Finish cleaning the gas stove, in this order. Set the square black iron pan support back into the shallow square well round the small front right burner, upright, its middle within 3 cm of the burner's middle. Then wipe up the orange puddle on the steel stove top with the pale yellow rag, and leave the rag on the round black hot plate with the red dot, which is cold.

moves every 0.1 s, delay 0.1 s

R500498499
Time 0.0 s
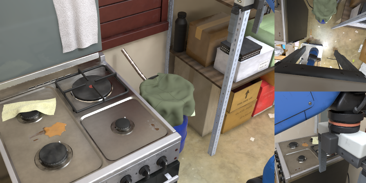C539 R603655523500600500584500554128

R495499498
R487501498500500500492
R473504497
R461506496500500500485
R451508495
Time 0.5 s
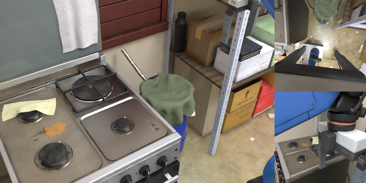C539 R593657522501600500584500554128

R446508495500500501478
R443509496
R443509496500500501494
R443510495
R443510495500500501493
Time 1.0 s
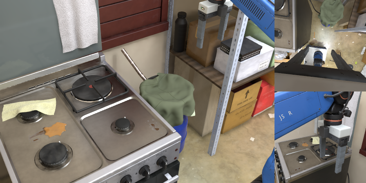C539 R566662520501600500584499554100

R443510495
R443510496500500501493
R443510496
R444509496500500501494
R444509496
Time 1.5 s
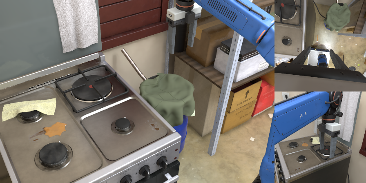C539 R537668518501600500584499554080

R444510496500500501493
R443510496
R444510496500500501493
R444510496
R445510496500500501494
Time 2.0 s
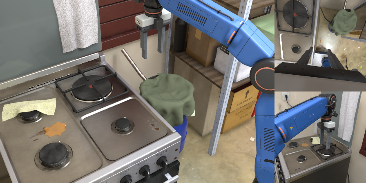C539 R509673517501600500584499554066

R444510496
R445511496500500501492
R445512496
R446514496500500501496
R447517496
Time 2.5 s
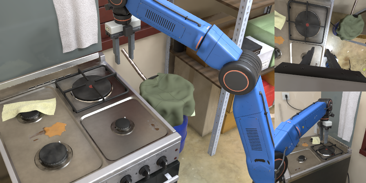C539 R481680515501600501584499554048

R448519496
R451521496
R454523497500500501497
R464520497
R474515498
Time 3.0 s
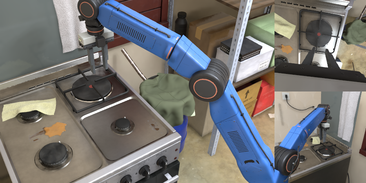C539 R456691513501600501584499554045

R487507499
R495502499
hold
hold
R501498500
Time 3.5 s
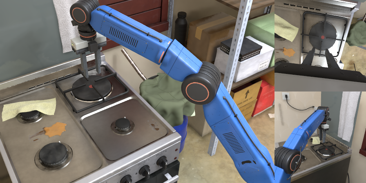C539 R453694513500600501584500554045

hold
hold
R502497500
R503496500
hold
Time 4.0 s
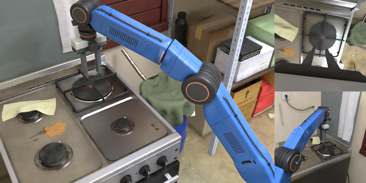C539 R453693513500600500584500554045

hold
hold
R501506501500500500497
R502516502500500500492
R503530503
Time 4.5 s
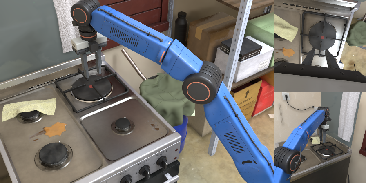C539 R453697514500600500584500554045

R504539504500500500491
R503539504
R502533503
R501524501
R501516500
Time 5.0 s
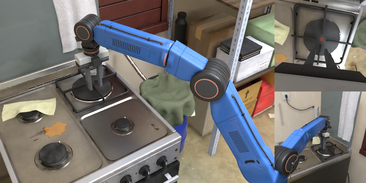C539 R454715515501600500584499554036

R501507499
hold
hold
R501498500500500500464
hold
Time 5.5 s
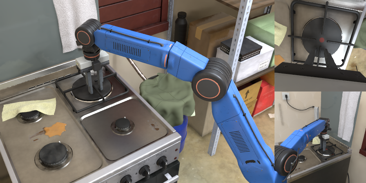C539 R454717515500600500584499554036

hold
hold
hold
hold
R501497500
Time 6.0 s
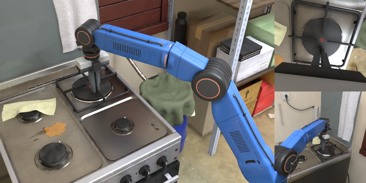C539 R454717515500600500584500554008

R501492500
R501486500
R502477499
R501473499
R501472499
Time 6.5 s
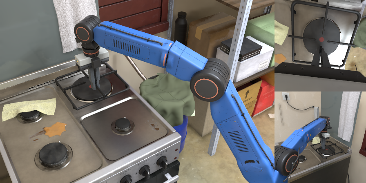C539 R454711515501600500584499554008

R501479500
R501487500
hold
hold
R501496500
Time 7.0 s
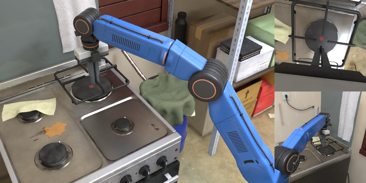C539 R454706515501600500584499554008

R501496500501500501500
hold
hold
R505496492
R511496484
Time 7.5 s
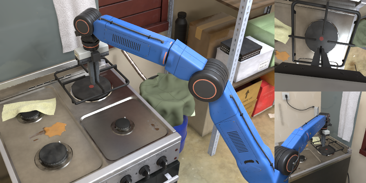C539 R454707514501600500584500554008

R520495471
R527495461
R531495453501499501500
R532495451
R533496451
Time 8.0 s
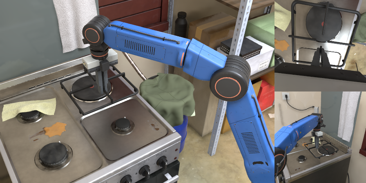C539 R467707495500600500584500555008

R533495451
R533495450
R533496450
R533497451
R532498453
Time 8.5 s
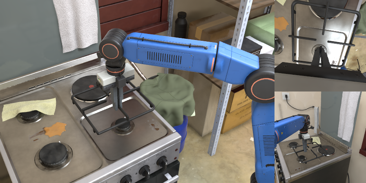C539 R484707470500600501584500554008

R526504461
R519512472
R510519485
R504520494
R501518499
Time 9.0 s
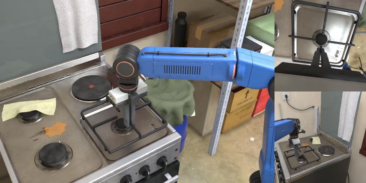C539 R492715458500600500584500555008

R500514500500500500528
R500506500
hold
hold
hold
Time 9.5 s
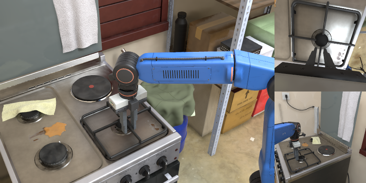C539 R492719458500600500584500555036

hold
hold
hold
hold
hold
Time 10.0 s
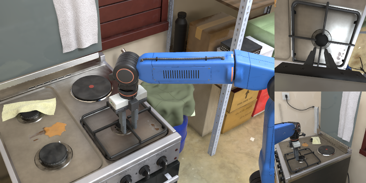C539 R492719458500600500584500555036

R500499499
hold
hold
hold
R501490499
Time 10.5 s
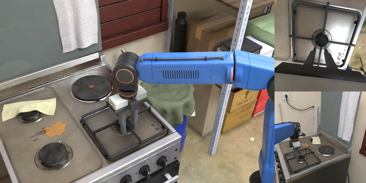C539 R492719458500600500584500555036

R501481499
R499468500
R496461502
R489463506501497502500
R482473509501492503504
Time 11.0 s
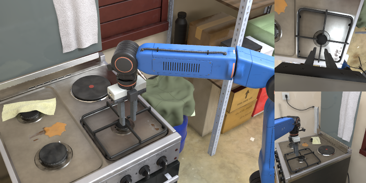C539 R490705459499600500583500556036

R474485513502488505500
R468494516502485506506
R465499518503484507500
R463501519503483507508
R462501519503484508500
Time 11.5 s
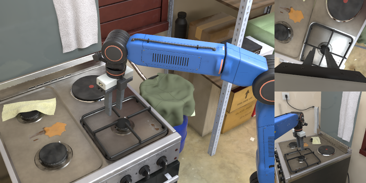C539 R474702467489599502566505575044

R461501519503484508500
R462501518503484508500
R462501518503483507505
R463500519503483508500
R462501519503484508500
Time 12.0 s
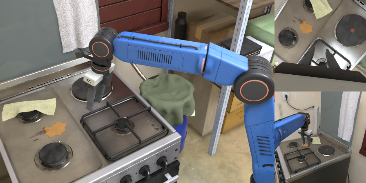C539 R454703477476597501540508591049

R463500518503484508500
R462501518503484507504
R462501518503484508500
R462501518503484508500
R463500518503484508500
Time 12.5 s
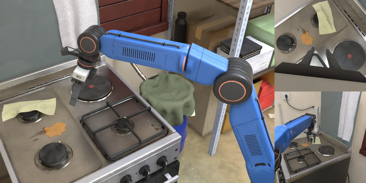C539 R434705486465594497512507599053

R463500518502484508505
R463501518502483508500
R463501518503484508500
R465501517503485507500
R468499514502486507500
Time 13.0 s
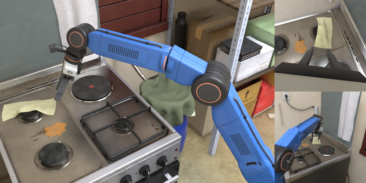C539 R415706495456589490483503598058

R475499512501489506500
R484499508501492504503
R493498504
hold
hold
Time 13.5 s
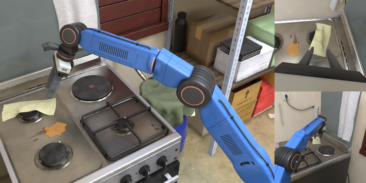C539 R407707499453587485471500596058

hold
hold
hold
hold
hold
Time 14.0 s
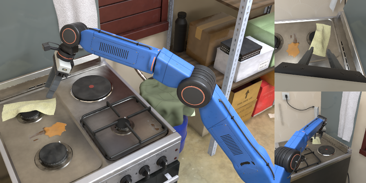C539 R407706499453587485471500596061

hold
hold
hold
hold
hold
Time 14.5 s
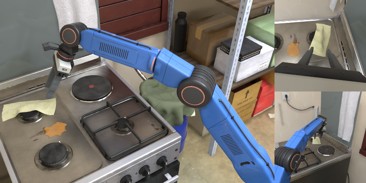C539 R407706499453587485471500596061

hold
R499503498
R496510497
R492520495
R490526495
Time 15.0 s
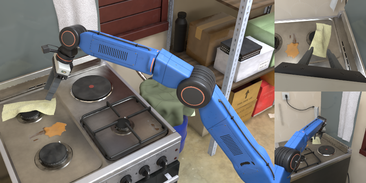C539 R405711498453587485471500596061

R492527496
R496524498
R499517499
R501511500
R502505500
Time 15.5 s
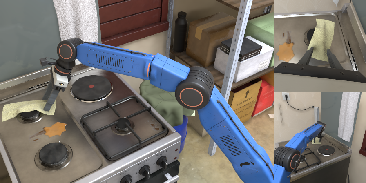C539 R402722496452587485471500596061

R501502500500500500490
R500502500500500500490
R501502500500500500490
hold
hold
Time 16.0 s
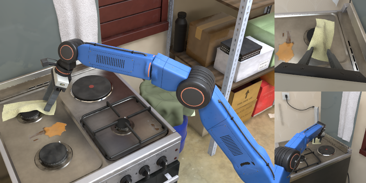C539 R402722497452586485471500596051

R500502499500500499490
R500502499500500499490
R500502500501500500490
R501502500
R501502500500500500490
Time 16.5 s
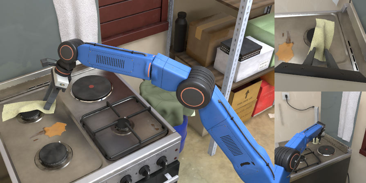C539 R402722496451586486471500596041

R501502500500500499490
R501502500500500499490
R501502500500500499490
R501502500500500500490
R500502500500500500490
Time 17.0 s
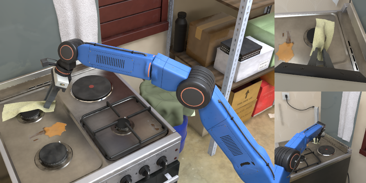C539 R402722497452586486471500596013

R500502499500500499493
R500502499500500499494
R501502499
hold
hold
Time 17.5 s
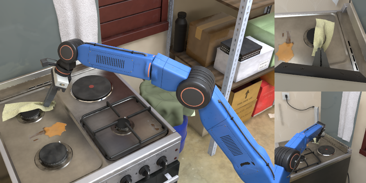C539 R402722497452586486471500596003

hold
hold
hold
hold
hold
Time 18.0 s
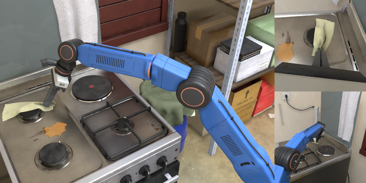C539 R402722497452586486471500596003

hold
hold
hold
hold
hold
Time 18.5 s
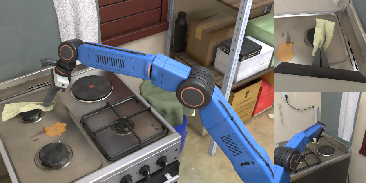C539 R402722497452586486471500596003

hold
hold
hold
hold
hold
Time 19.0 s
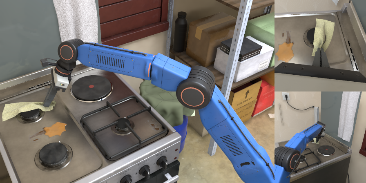C539 R402722497452586486471500596003

hold
hold
hold
hold
hold
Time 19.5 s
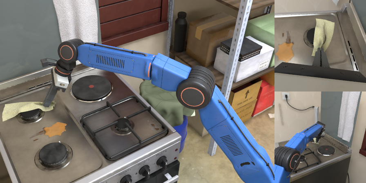C539 R402722497452586486471500596003

hold
hold
hold
hold
hold
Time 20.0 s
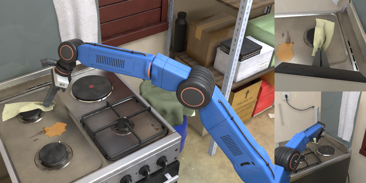C539 R402722497452586486471500596003

hold
hold
hold
hold
hold
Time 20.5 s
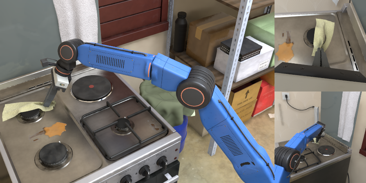C539 R402722497452586486471500596003

R501501499
R501494499
R502484497
R504466495
R507451492
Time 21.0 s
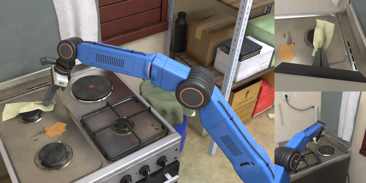C539 R403717496452587486471500596002

R510445487
R513446481
R518450474
R523455468
R528463462
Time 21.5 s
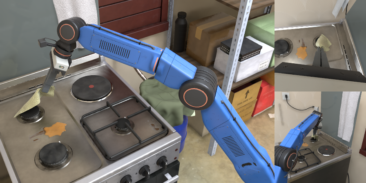C539 R410692485452587486471500596002

R530469458
R530475457
R528479459
R523484468
R516488478
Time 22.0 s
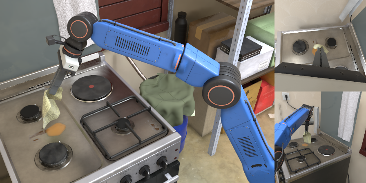C539 R424681465452587486471500596002

R509493489
hold
hold
hold
R501498500
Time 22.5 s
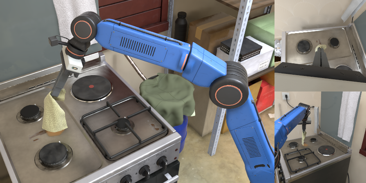C539 R426680463452587486471500596002

hold
R501503500
R501511499
R500525499
R500537499
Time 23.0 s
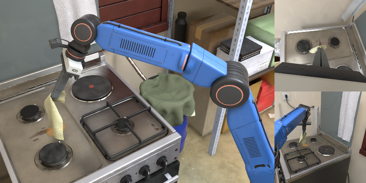C539 R425685463452587486471500596002

R499546500
R500550500
R500550500
R500547500
R500540500
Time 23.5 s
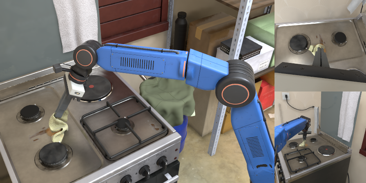C539 R424711463452587485471500596002

R500531500
R501521500
R501517501
R499511503
R495504506
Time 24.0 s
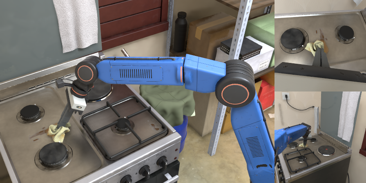C539 R424722463452586485471500596002

R491502504
R488502499
R491502492
R496502487
R504502486
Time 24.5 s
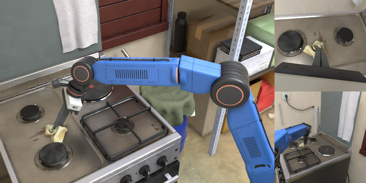C539 R420722462452587486471500596002

R511502489
R514502496
R516502503
R513502510
R509502516
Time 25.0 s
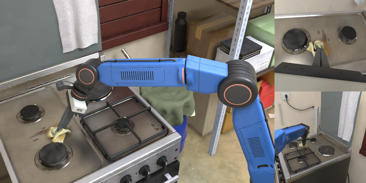C539 R426722461451586486471500596002

R500502518
R490502516
R482502508
R479502499
R481502488
